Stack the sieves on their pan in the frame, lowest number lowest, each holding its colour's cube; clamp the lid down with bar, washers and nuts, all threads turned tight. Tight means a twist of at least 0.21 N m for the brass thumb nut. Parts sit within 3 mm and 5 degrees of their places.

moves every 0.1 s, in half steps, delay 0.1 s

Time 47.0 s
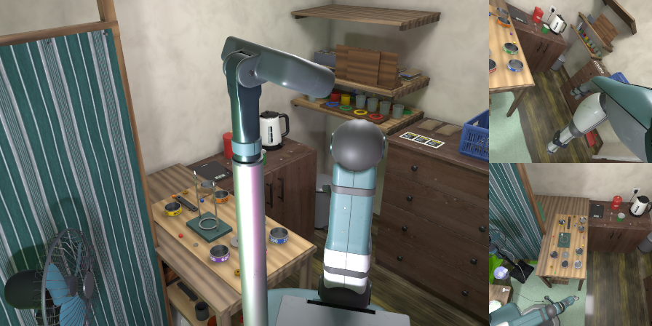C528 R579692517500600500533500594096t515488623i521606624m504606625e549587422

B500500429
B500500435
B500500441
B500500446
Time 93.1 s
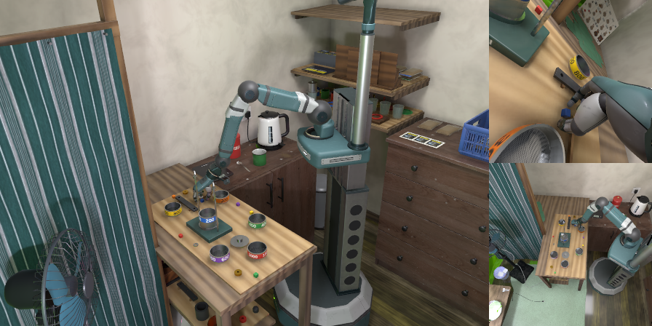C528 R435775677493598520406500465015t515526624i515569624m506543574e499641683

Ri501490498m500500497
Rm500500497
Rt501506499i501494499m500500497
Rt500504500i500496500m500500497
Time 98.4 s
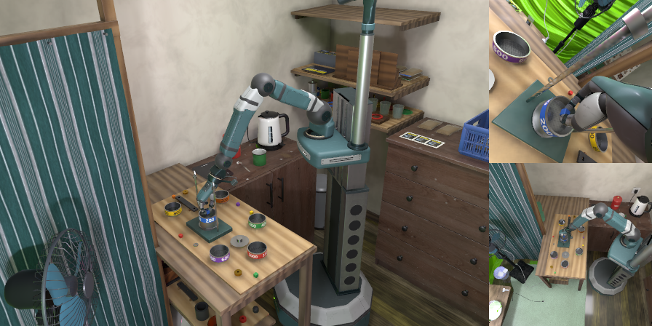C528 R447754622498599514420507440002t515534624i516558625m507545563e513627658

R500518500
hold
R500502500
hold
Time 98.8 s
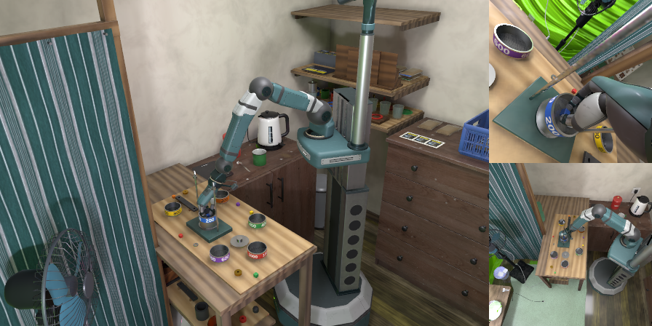C528 R447759622498599514420507440002t515534624i516558625m507545563e511630657

hold
Rt501507498i501493498
Rt500501500i500499500
Rt500498500i500502500
Rt500497500i500503500
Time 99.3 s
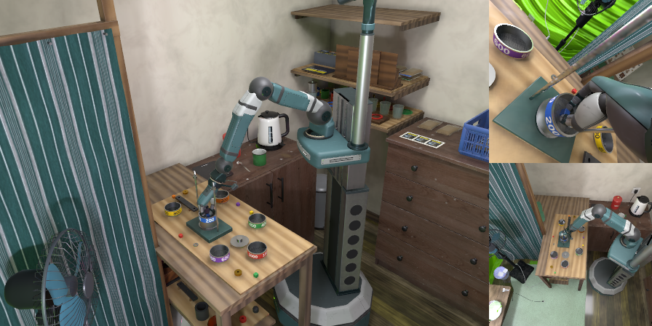C528 R447759622498599514420507440004t515533624i516560626m507545563e511630657

hold
Rt500498500
Rt500499500i500502500m500500502
Rm500499507
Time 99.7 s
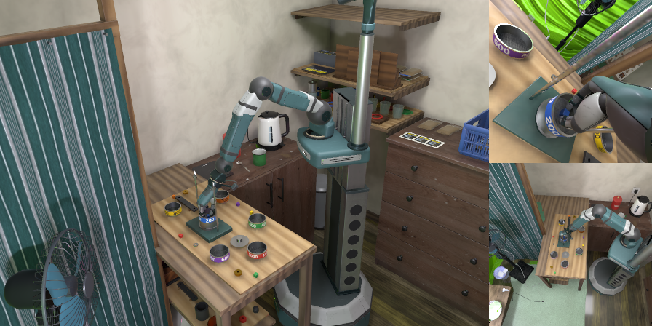C528 R447759622498599514420507440008t515530624i516562625m507545563e511630657

R500488500t500499500m499500506
R500468500i499501500m499500503
R503448512500502500500m500498504
R510436532500504500500m500498504
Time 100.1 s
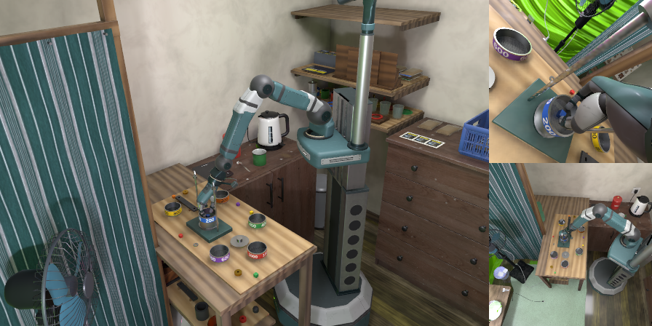C528 R448755622498599514420507441009t515530624i515564625m506544568e513628657

R518448558497512499500
R524476581494520499500m500500502
R522500596493526500500m500501502
R519512601493528500500
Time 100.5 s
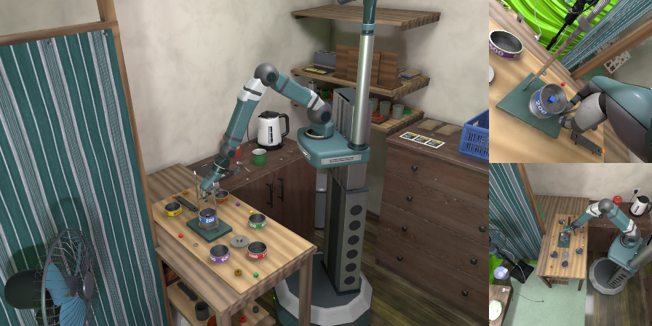C528 R452747635499599511414505449008t515529624i515564625m506542572e517618664

R515516604493530500500
R514516605493532500500m500501501
R512518606493532500500
R511520604493532500500
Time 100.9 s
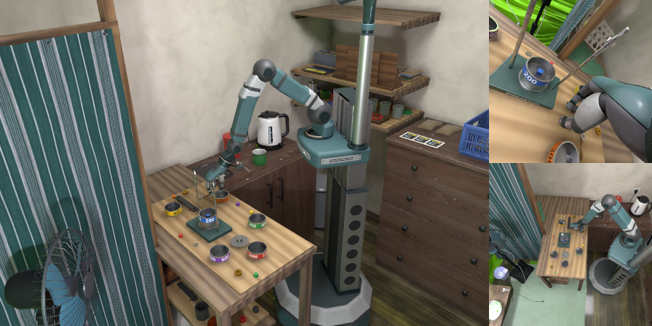C528 R455750656501600505405502469009t515529624i515564625m507543574e516616673

R509524601494530502500
R508526594494528502500
R508526575496522501500
R503528551498514501500
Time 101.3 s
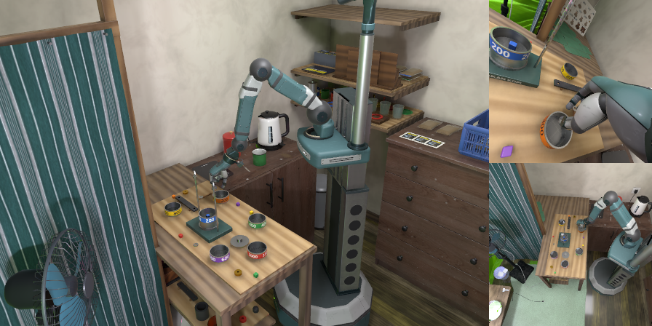C528 R458754673500600501401500488009t515529624i515564625m507543574e513618683

R502524528
hold
R501502504
R499498503500500500500
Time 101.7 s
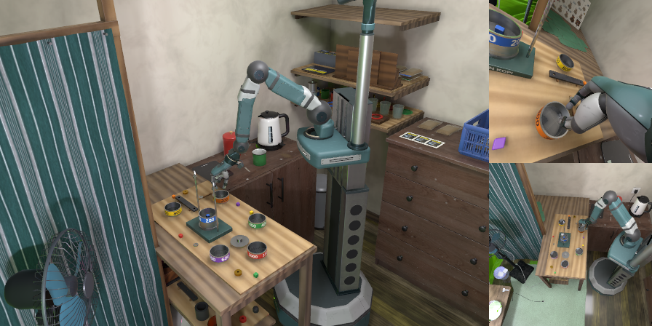C528 R458759679500600500400500494009t515529624i515564625m507543574e510621686

hold
R498502501t500488500i500512500
R500508500t500476501i500524500
R500512500t500466501i499534500
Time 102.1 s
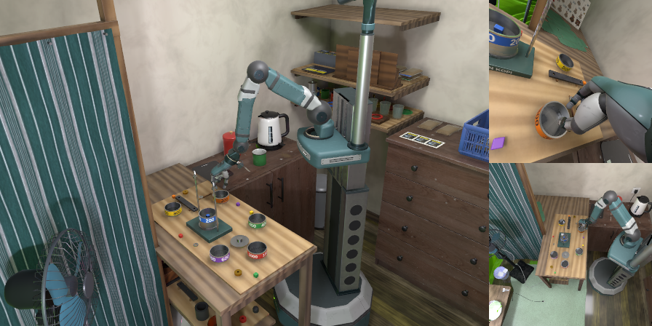C528 R458759680500600500400500495017t515524624i515570626m507544574e510621686

R500516500t500468499i500531498
R501520502
R501526502i501507498
R500530500
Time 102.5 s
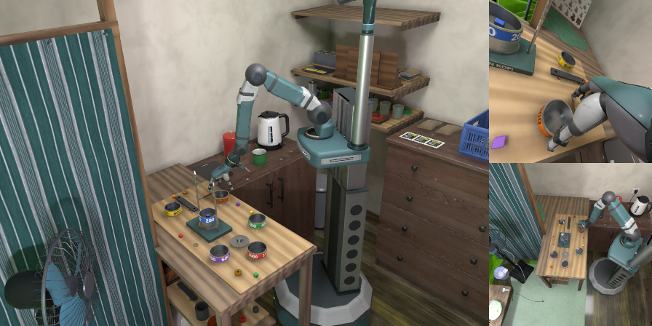C528 R458762680500600500400500494068t515491624i515604624m507544574e508624686

R500538500
R500536500
R501526502
R501514502
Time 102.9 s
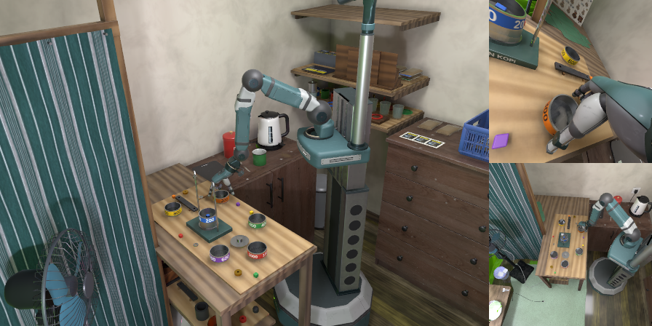C528 R458770680500600500400500494071t515488623i515605624m507544574e504630686

hold
hold
hold
R500500500
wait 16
Rt500504501i500498501
Rt500517501i500488501
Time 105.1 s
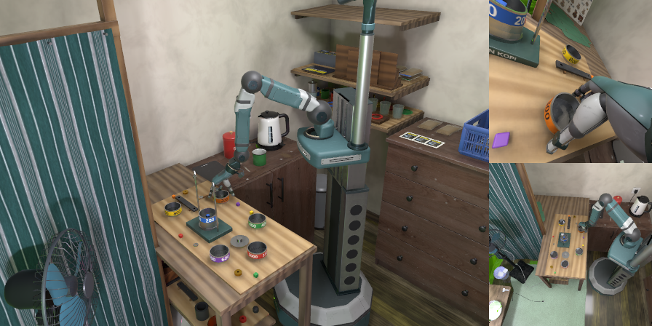C528 R458771680500600500400500495071t515488623i515605624m507544574e503632686

Rt500516501
Rt500513500i500487500
Rt500506500i500489500
Rt500507501i500492501m500500499
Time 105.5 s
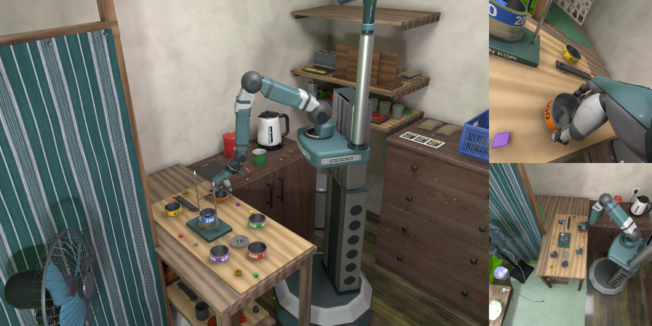C528 R458771680500600500400500495051t515502624i515593625m507544574e503632686

Rt501520500i501482501m500500497
Rt502532498i502473499
Ri502471499m500500497
R500498500t501532497i502469498m500500497
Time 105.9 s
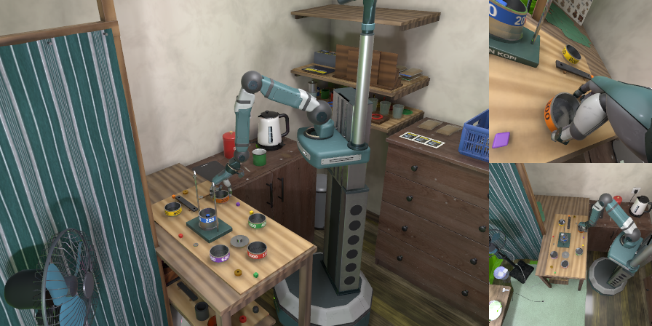C528 R458771680500600500400500495049t515504625i515591625m507544572e503632686

R500494500m500500497
R499480498m500500497
R499460496
R500444476500496500500m500500497
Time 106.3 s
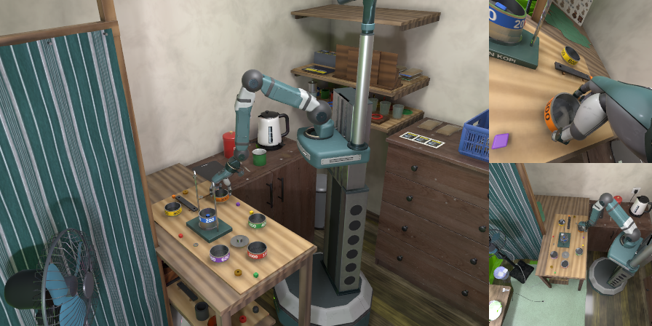C528 R458768680500600500400500494049t514504625i515591626m507544568e504630686

R499436450499490498500
R497438425497486499500t503532496m500500497
R498448412497484499500
R496458406497484499500
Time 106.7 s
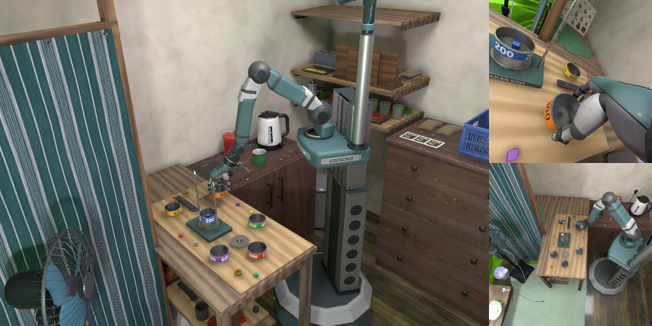C528 R458756668500600499401500487048t515504625i515591626m507544565e511620682

R494462402494484499500m500501498
R493468401494486499500
R491472399494486499500
R487476400496486498500
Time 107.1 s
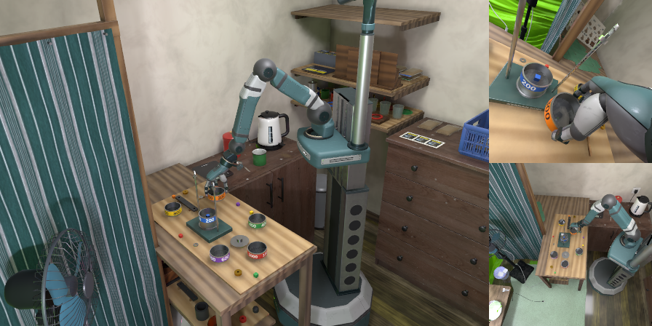C528 R456749651501600497403500477049t515504624i515591626m507545563e517616673

R480480400496488498500
R473488407494490499500
R470494421496492501500
R473502443
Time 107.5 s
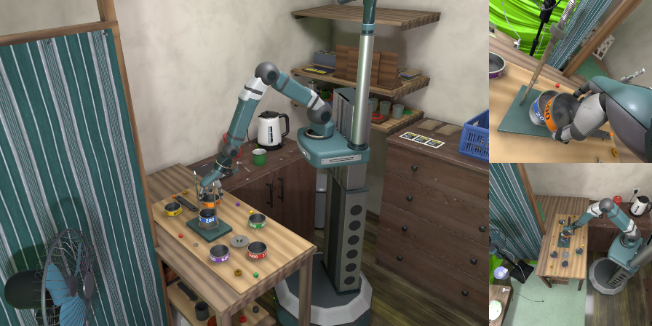C528 R451745629503600494405500468049t515504624i515591626m507545563e518617665

R482512466
R491512487500498500500
hold
R501500497
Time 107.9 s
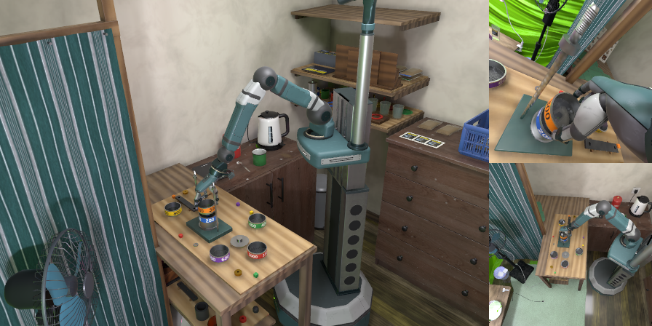C528 R447747623503600493406500466049t515504624i515591626m507545563e516621661

hold
R500500500
R501504502
R501510502
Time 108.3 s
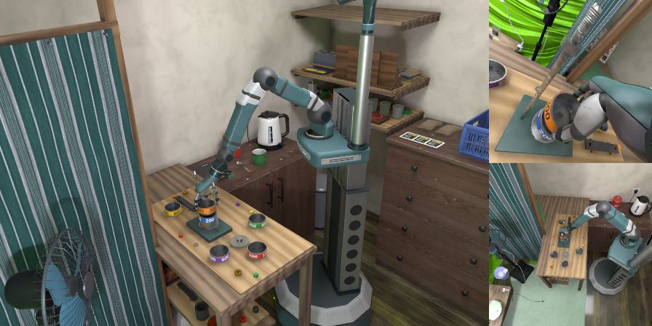C528 R447747623503600493406500466049t515504624i515591626m507545563e516621661

R501514502
R500512500
R499508503
R499504506498502501500
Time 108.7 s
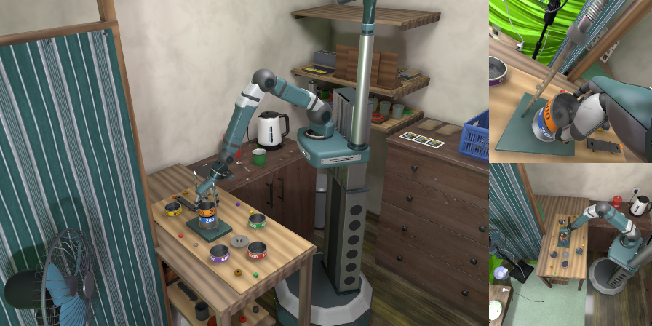C528 R448750623503600493406500466049t515504624i515591626m507545563e515623660

R498504504501498502500
R500506500507490503500
R502508496509486503500
R504510495509486503500
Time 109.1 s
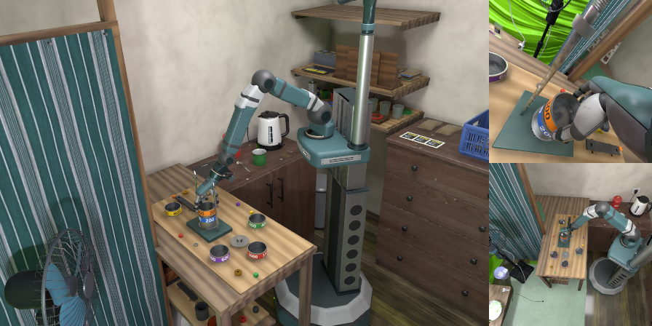C528 R447751624501600496407500462049t515504624i515591626m507545563e514624660

R502506496507490503500
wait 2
R500500500t501520499i501480500
Rt500505500i500495500
Rt500499500i500502500
Rt500497500i500503500
Rt500492500i500506500m500500501
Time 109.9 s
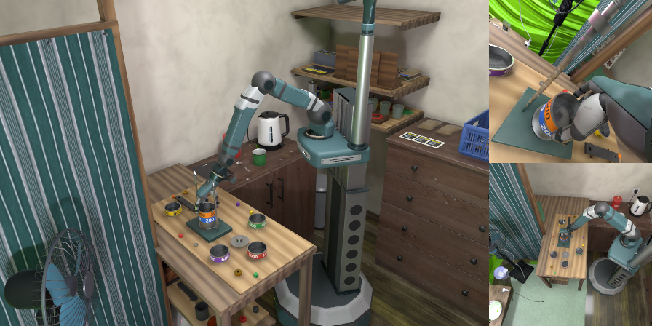C528 R448752623500600500410500457050t515503624i515593625m507545563e514625659

Rt500487499i500511498m500499505
Rt500490499i500507499m500498507
Rt500496500i500503500m500498508
Rm500500506
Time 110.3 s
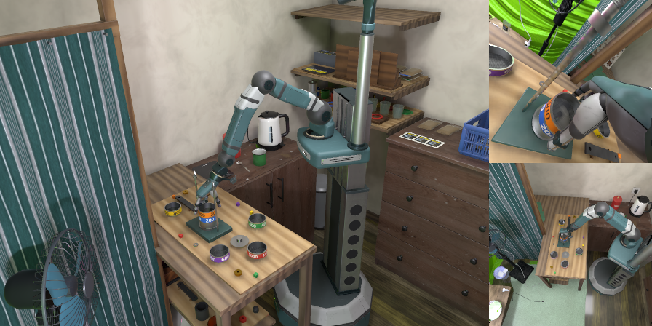C528 R448752623500600500410500457068t515490624i515603624m507543568e514625659

Rm500501504
R500494500m500501503
R500474500
R506456508
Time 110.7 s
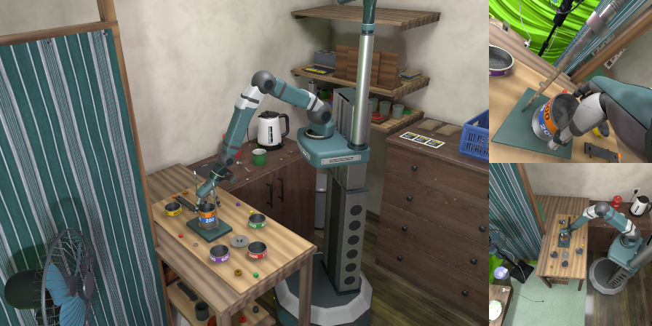C528 R448751623500600500410500457066t515491624i515601625m507543574e514624660

R521452534501502502500
R533464562504504502500
R534486581507500503500
R521504590512498504500
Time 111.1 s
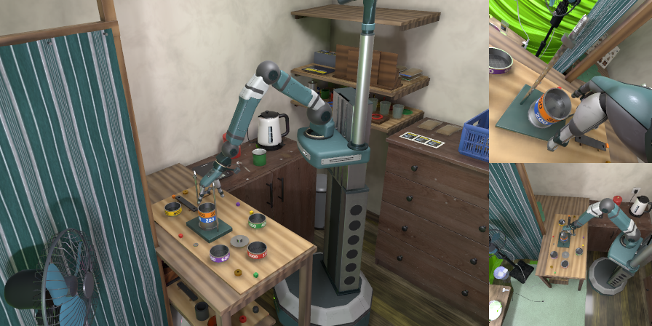C528 R452743632499600501409499458066t515491624i515601625m507544574e519616664

R496516593515496504500
R471522588516498506500
R449524581515498504500
R433524575513500505500
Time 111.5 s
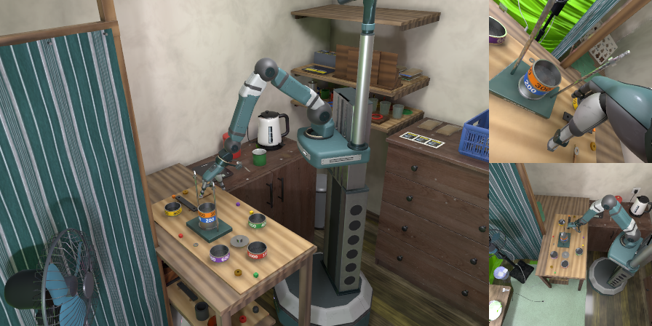C528 R451746650495599511410501456066t515491624i515601625m507544574e518615671

R424522566512500504500
R421522562512498504500
R416520558512498504500
R414520554511498502500
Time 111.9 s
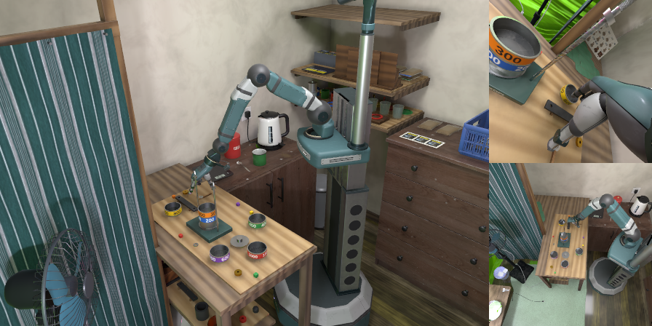C528 R435751664493598520410502456066t515491624i515601625m507544574e510622677

R414520552511496502500
R415520549511496505500
R414522547511494505500
R415522546511494502500
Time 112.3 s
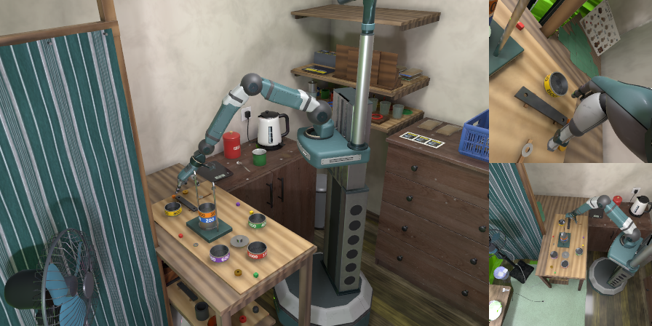C528 R417755675491596527411505454066t515491624i515601625m507544574e503633682

R420524543508498502500
R432524539504502502500
R453524530
R472520519501502502500
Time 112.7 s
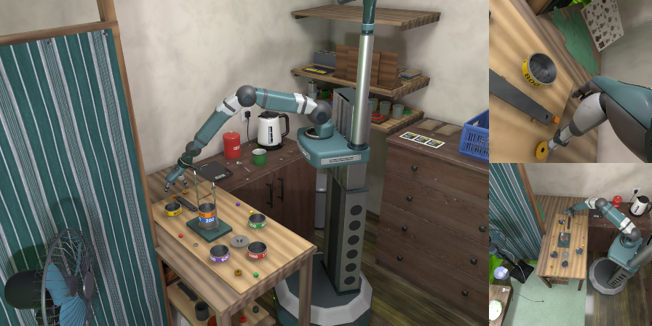C528 R401760683491594532412507453066t515491624i515601625m507544574e496647686

R487512509
R497504502
hold
hold
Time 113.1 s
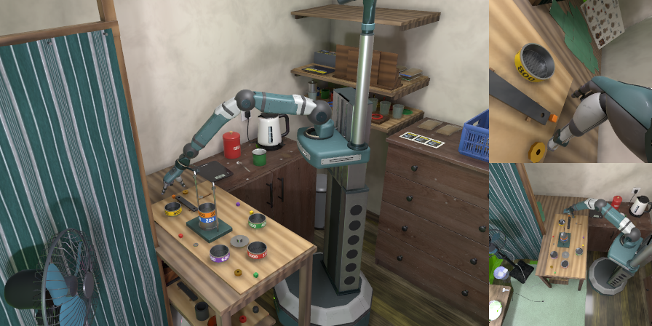C528 R399762685490594532412507454066t515491624i515601625m507544574e495653687

R500500500t500509500i500493500
R500504500498502501500t500512500i500489500
R499506503t500511500i500489500
R499506503t500510500i500490500
R499508503t500512500i500488500
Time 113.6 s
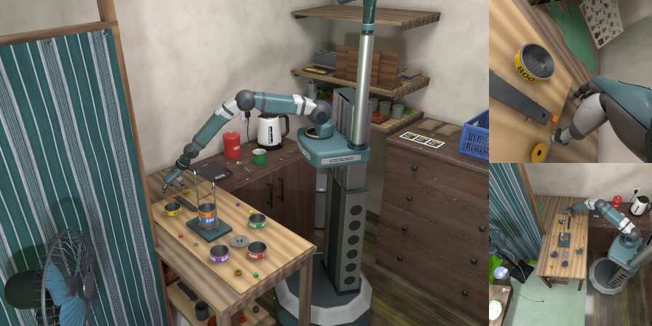C528 R399763685490594532411506454052t515501625i515592626m507544574e495653687

R499510503t500512500i500489500
R499512503t500511500i500489500
R499514506t500510500i500495500
R499518506500500500500i500494500
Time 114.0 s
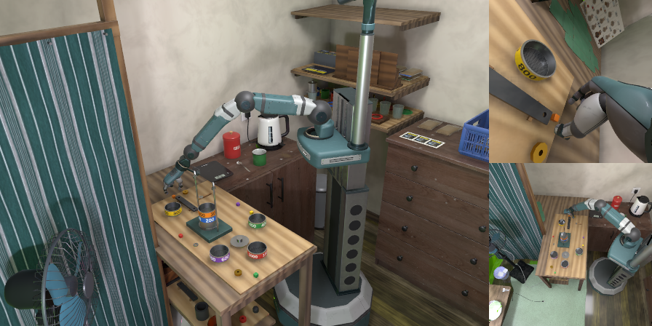C528 R399765686490594532411506455031t515515625i515578626m507544574e494655688

R498520508500502500500t500500499i500495499
R498526508t501509498i502485497m500500498
R497530509t500504499i500495499m499500500
R497528509t501514497i501488497m500500498
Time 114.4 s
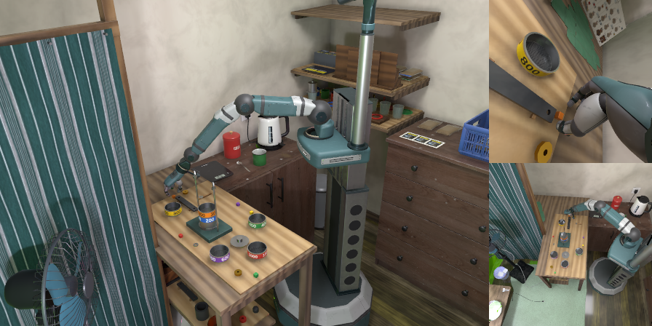C528 R398769687490594532411506455020t515521624i515569625m507544574e494658688

R498522508500502500500t500497501i499507502m500500501
R501512504
Rt499493502
hold
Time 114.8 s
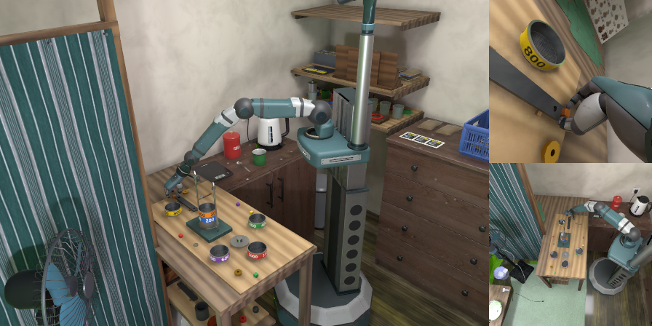C528 R398774689491594532410506456015t516525624i515568625m506543574e493663689

hold
Rt500506500i500494500
hold
Rt500506500i500493500
Rt500505500i500493500
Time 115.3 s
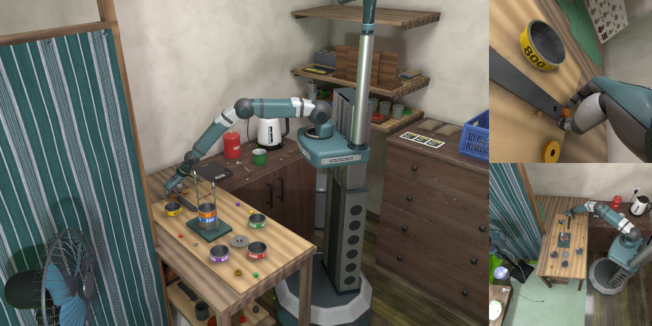C528 R398774689491594532410506456014t515526624i515567626m506544574e493663689

Rt500504500i500493500
Rt500504500i501493500
Rt500504500i501493500
Rt500502499i501495498
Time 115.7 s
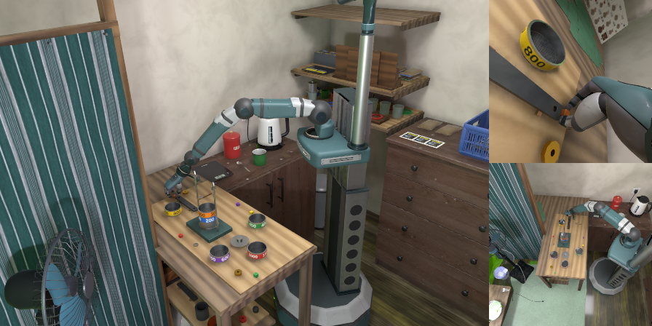C528 R398774689491594532410506456006t515531625i515560626m506544574e493663689

Rt500508497i501491496m500500498
Rt501514495i502486494m500500497
Rt501517494i502485494m500500497
R500496500t501516495m500500497
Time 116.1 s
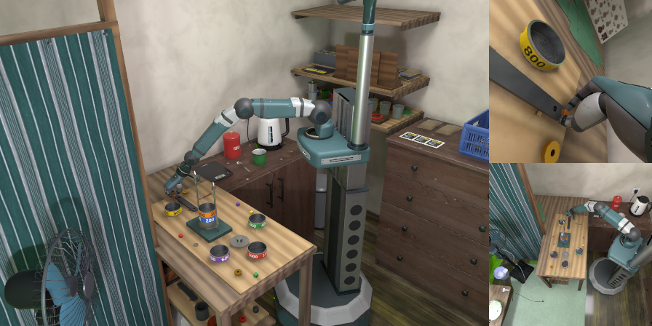C528 R398774689491594532410506456003t516532624i516558625m506544573e493663689

R502484499t501515496m500500497
R503464498m500500497
R520450486500498500500m500500497
R545444469500496500500
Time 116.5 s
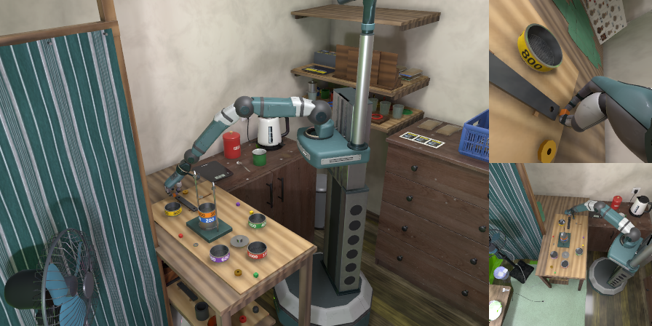C528 R398771689491594532410506456003t516533624i516558625m507544569e493659689

R566450455497496499500m500500497
R576460448493498497500
R581468445492502496500
R581472445491502494500m500500497
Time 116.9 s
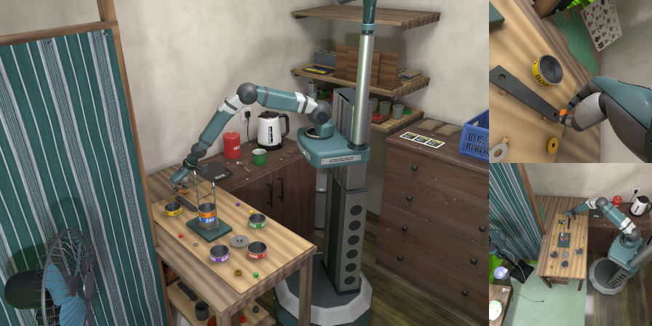C528 R410760680490595530411505454003t516533624i516558625m507544566e498642685

R580472443491502494500
R580474440491500494500
R579474438491500494500
R578476437491498494500
